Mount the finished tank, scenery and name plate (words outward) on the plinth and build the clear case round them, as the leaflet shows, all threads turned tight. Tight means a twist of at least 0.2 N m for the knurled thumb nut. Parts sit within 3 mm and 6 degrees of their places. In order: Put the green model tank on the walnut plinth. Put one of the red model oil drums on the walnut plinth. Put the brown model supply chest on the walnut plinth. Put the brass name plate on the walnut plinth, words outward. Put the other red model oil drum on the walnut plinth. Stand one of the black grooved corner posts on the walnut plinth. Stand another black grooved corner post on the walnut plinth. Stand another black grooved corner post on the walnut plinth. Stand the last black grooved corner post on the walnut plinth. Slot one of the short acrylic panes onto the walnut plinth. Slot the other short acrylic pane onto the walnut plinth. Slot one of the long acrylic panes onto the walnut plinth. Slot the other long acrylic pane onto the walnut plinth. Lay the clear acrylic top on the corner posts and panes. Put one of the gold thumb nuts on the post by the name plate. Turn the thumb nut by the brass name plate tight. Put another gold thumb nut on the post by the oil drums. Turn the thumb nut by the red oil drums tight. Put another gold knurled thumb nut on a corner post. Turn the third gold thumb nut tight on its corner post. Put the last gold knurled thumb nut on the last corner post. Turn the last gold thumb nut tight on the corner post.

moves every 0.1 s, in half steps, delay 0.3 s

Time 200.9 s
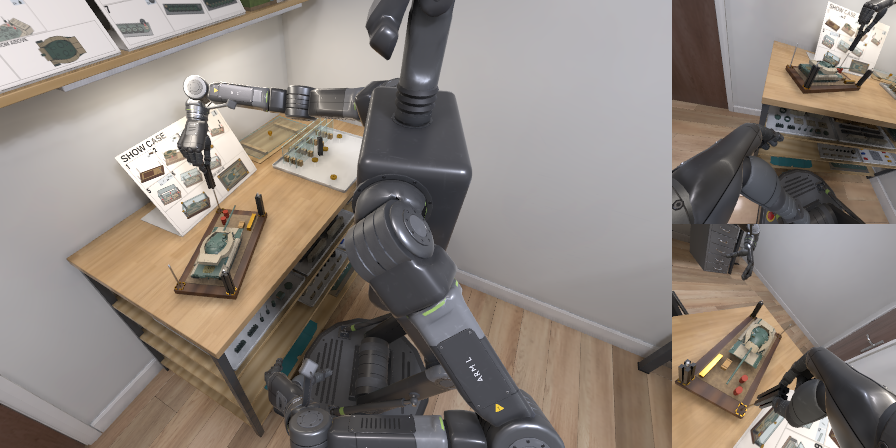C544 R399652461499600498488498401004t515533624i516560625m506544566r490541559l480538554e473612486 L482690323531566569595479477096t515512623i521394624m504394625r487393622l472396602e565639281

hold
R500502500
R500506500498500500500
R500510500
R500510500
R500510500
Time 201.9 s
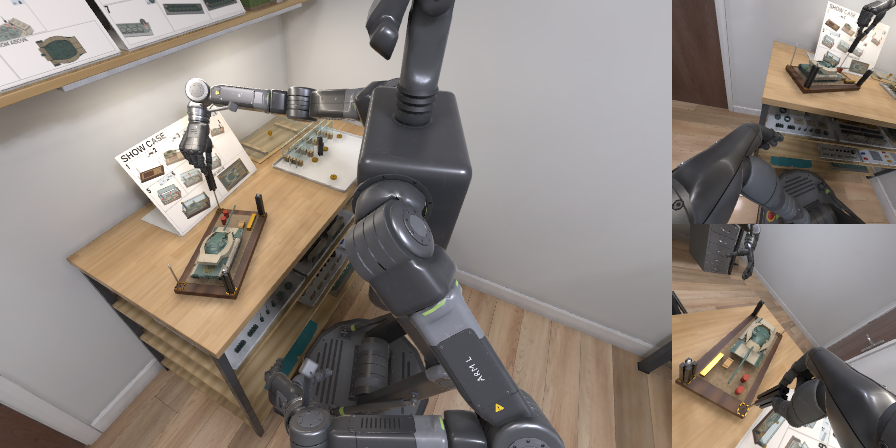C544 R399655461499600497488497401004t515533624i516560625m506544566r490541559l480538554e474614486 L482690323531566569595479477096t515512623i521394624m504394625r487393622l472396602e565639281

hold
hold
hold
R500524500
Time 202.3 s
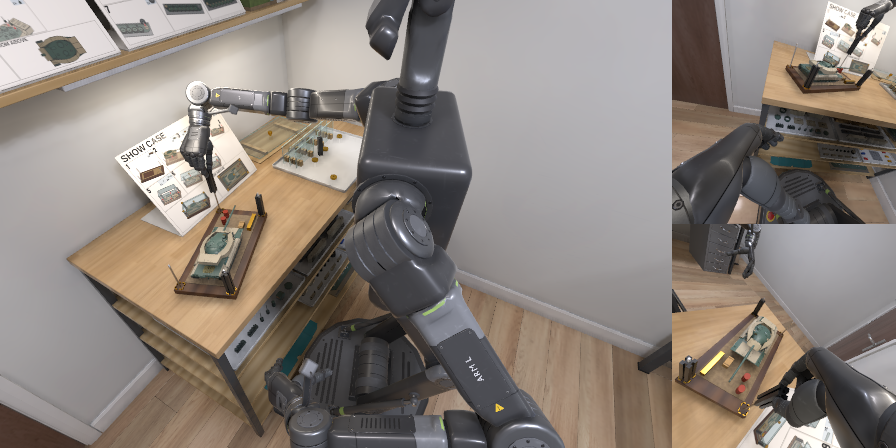C544 R399656461499600497488497401004t515533624i516560625m506544566r490541559l480538554e474614486 L482690323531566569595479477096t515512623i521394624m504394625r487393622l472396602e565639281

R500550500
R502566500500500498500
R500564500
R500564500
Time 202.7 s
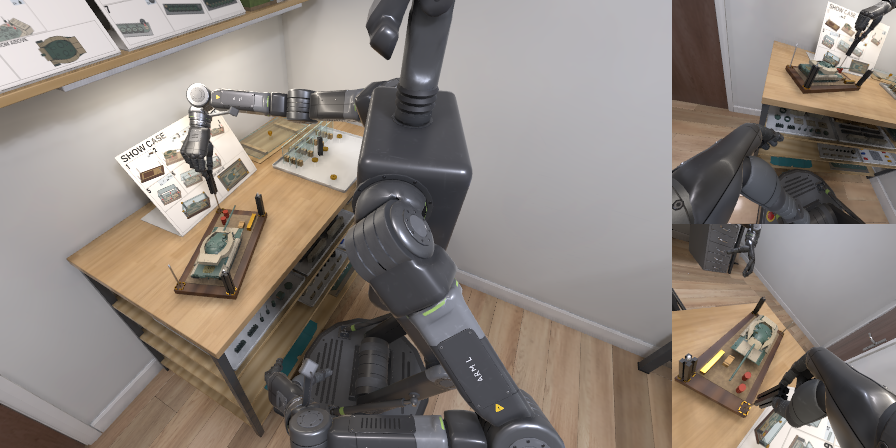C544 R399659461499600497488497401004t515533624i516560625m506544566r490541559l480538554e474615486 L482690323531566569595479477096t515512623i521394624m504394625r487393622l472396602e565639281

R500562502
R500540500
hold
hold
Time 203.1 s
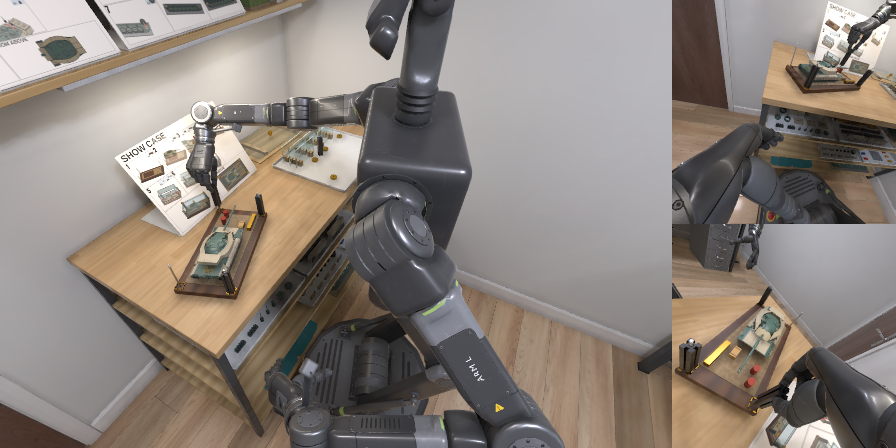C544 R399673461500600497488497401004t515533624i516560625m506544566r490541559l480538554e474619483 L482690323531566569595479477096t515512623i521394624m504394625r487393622l472396602e565639281

hold
R500500502
R500504502
R500508500
R500508500
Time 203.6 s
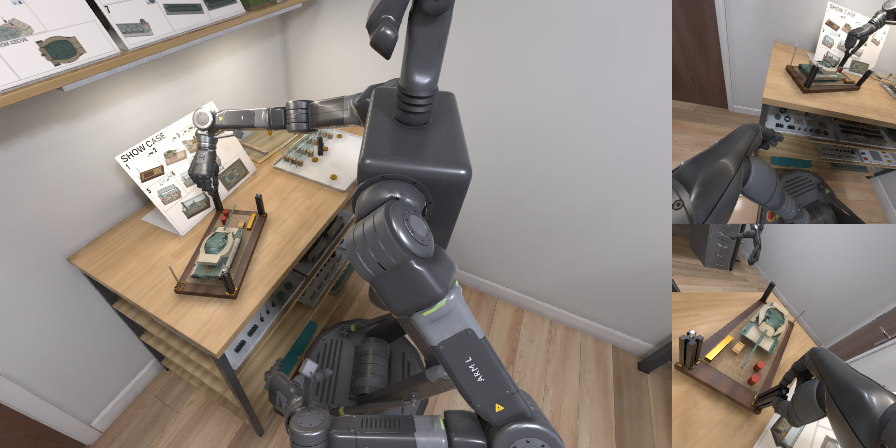C544 R399676461500600497488497401004t515533624i516560625m506544566r490541559l480538554e473621481 L482690323531566569595479477096t515512623i521394624m504394625r487393622l472396602e565639281

R500508500
R500506500
R500506500
hold
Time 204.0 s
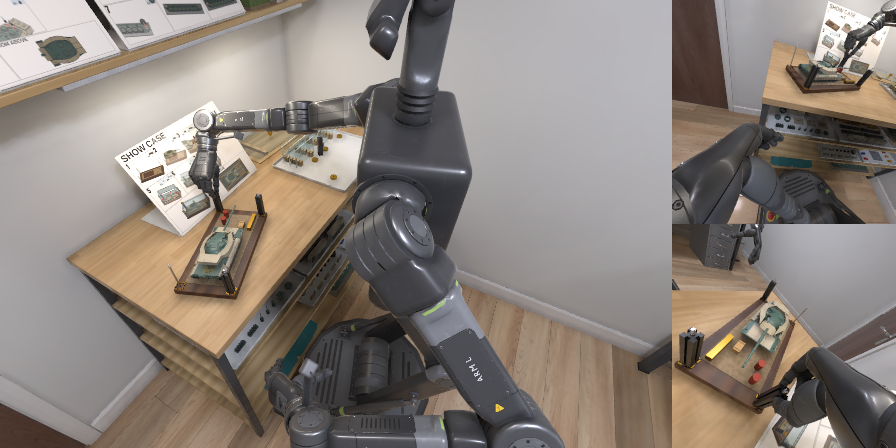C544 R399678461500600497488497401004t515533624i516560625m506544566r490541559l480538554e473621481 L482690323531566569595479477096t515512623i521394624m504394625r487393622l472396602e565639281

R500500500502502500500
hold
R500500502500500500500
hold
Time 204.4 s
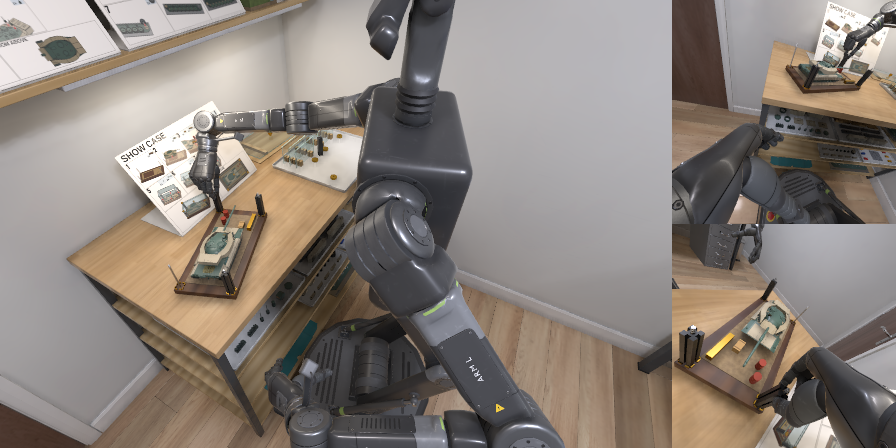C544 R399679461500600497488497401004t515533624i516560625m506544566r490541559l480538554e473621480 L482690323531566569595479477096t515512623i521394624m504394625r487393622l472396602e565639281

hold
Rt502515495i503485495l499500500
Rt501505499i501495499l499500500
Rt500499500i500501500l501500500
Rt500499500l501500500
R500502500t500498500i500502500
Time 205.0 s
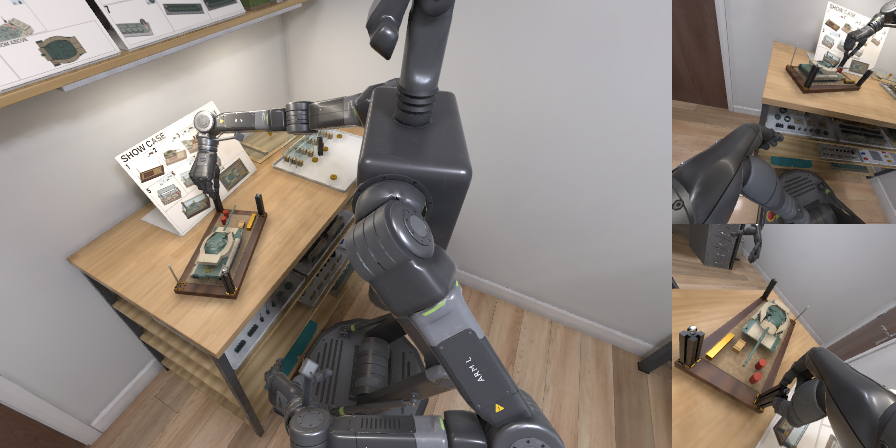C544 R399678461500600497488497401005t515532624i516561626m506544566r490541558l479538554e473621481 L482690323531566569595479477096t515512623i521394624m504394625r487393622l472396602e565639281

Rt500498500i500502500
Rt500496500i499504500
Rm500500501r500500501
Ri499503500m500499503r500499504l500500502
Ri500502500m500498504l500501504
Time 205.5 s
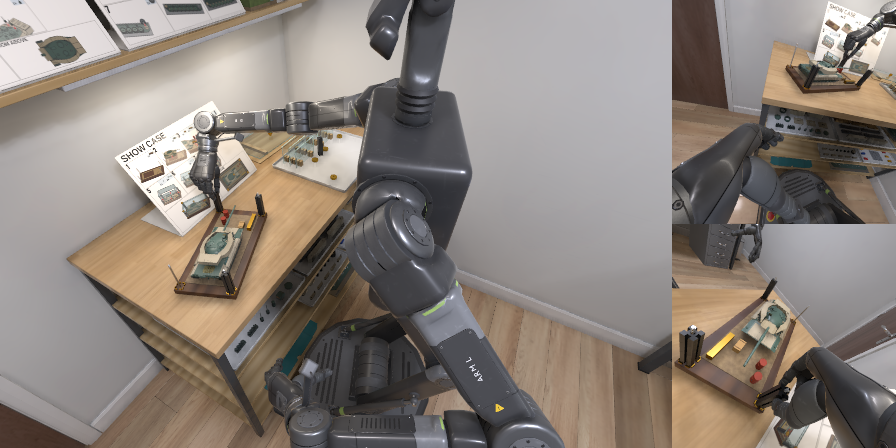C544 R399679461500600497488497401009t515530624i516563626m506544566r490541558l479538554e473621481 L482690323531566569595479477096t515512623i521394624m504394625r487393622l472396602e565639281

Rm500498504r500500504
Rm500499503r500501503l500501503
Rm500500502r500500502
Rm500500502r500500502
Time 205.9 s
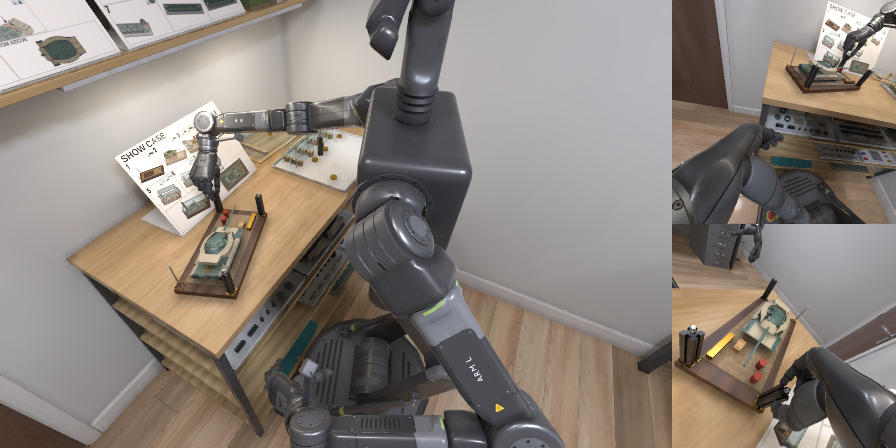C544 R399679461500600497488497401012t515527624i515567626m506542569r490540562l479538557e473621481 L482690323531566569595479477096t515512623i521394624m504394625r487393622l472396602e565639281

Rm500501502r500500502l500500501
hold
R500486502t501498500i500501500
R500464502m500501501
R512446515500504500500t500499500m500501501
R533444538500512500500m500501501
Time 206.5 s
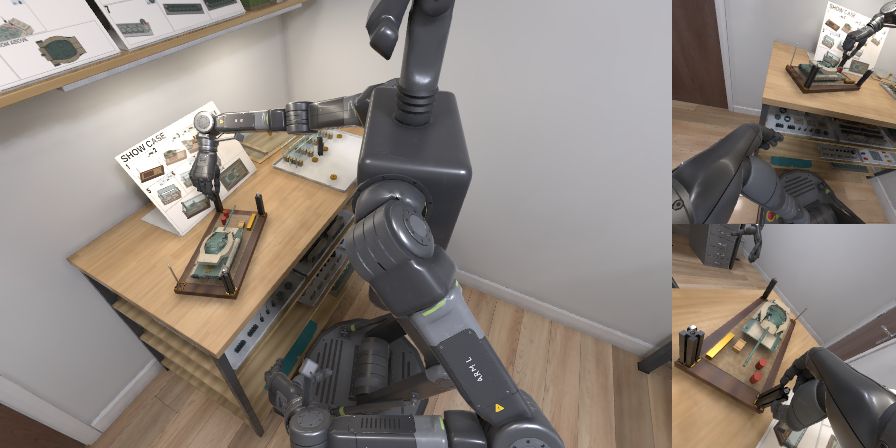C544 R399679461500600497488497401013t515527624i515567626m507542573r490540566l478539559e473621481 L482690323531566569595479477096t515512623i521394624m504394625r487393622l472396602e565639281

R555456566500520500500
R571476582500524500500
R578494589500526500500
R578500591500528498500
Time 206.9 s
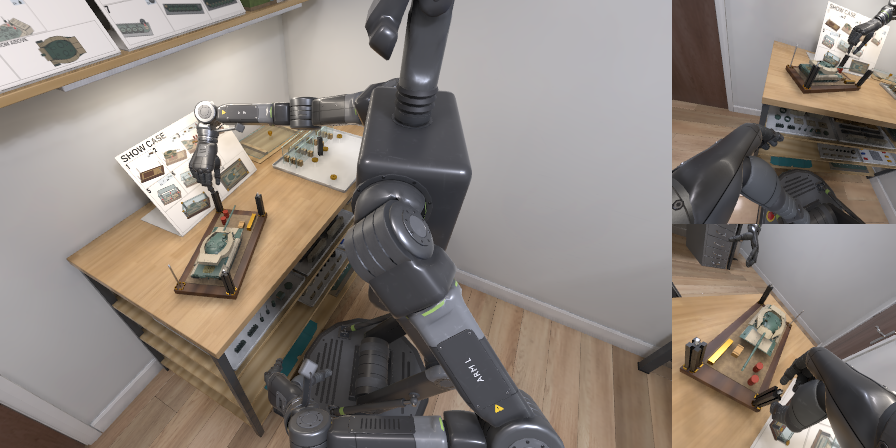C544 R401670464499600498485498401015t515525624i515569626m507543574r490540566l478539560e478620487 L482690323531566569595479477096t515512623i521394624m504394625r487393622l472396602e565639281

R576500591500528498500
R576500589500528498500
R576500589500528500500
R576498589500528500500
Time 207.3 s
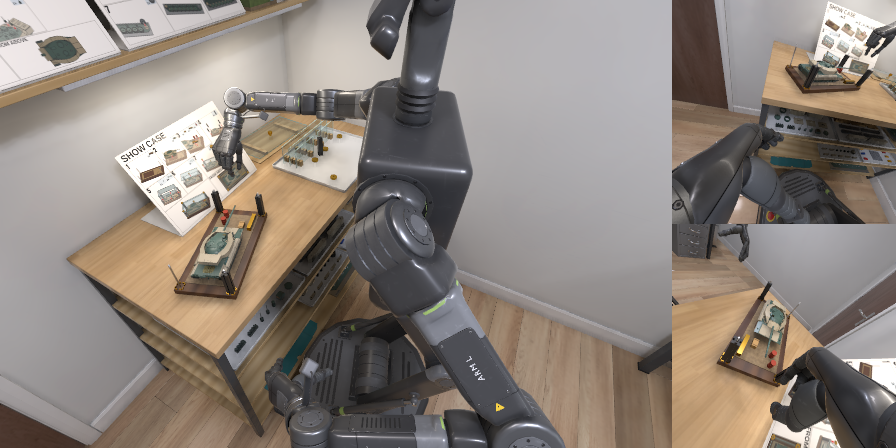C544 R416667481499600498467498406015t515525624i515569626m507543574r490540566l478539560e497620503 L482690323531566569595479477096t515512623i521394624m504394625r487393622l472396602e565639281

R576498589500526498500
R576500589500526498500
R574500589502528500500
R576500589502528500500
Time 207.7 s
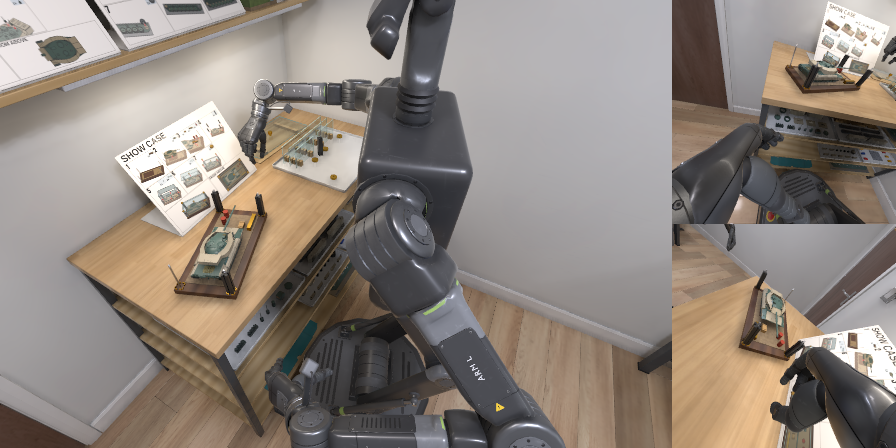C544 R432667500499600499449498414015t515525624i515569626m507543574r490540566l478539560e517615513 L482690323531566569595479477096t515512623i521394624m504394625r487393622l472396602e565639281

R576498589500528498500
R576500589500528498500
R574500589500528498500
R574500589502528498500
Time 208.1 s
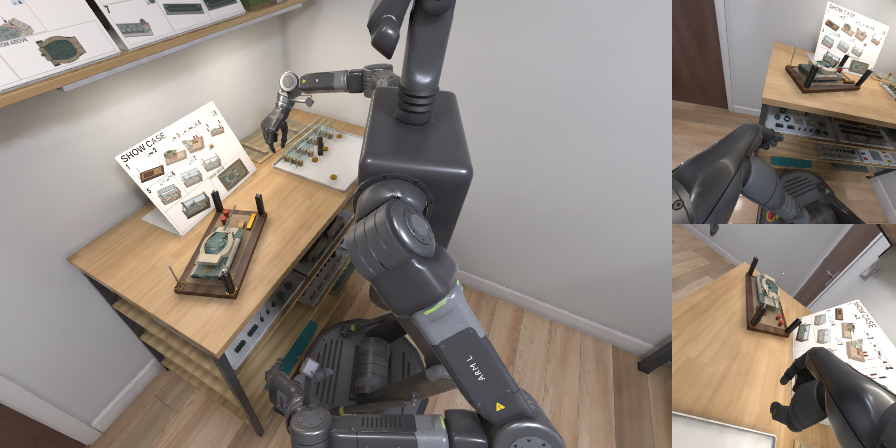C544 R447667518499600499434499425015t515525624i515569626m507543574r490540566l478539560e533605518 L482690323531566568595479477096t515512623i521394624m504394625r487393622l472396602e565639281

R574498587502526500500
R574498587502526500500
R574504587500528498500
R571514584500526498500
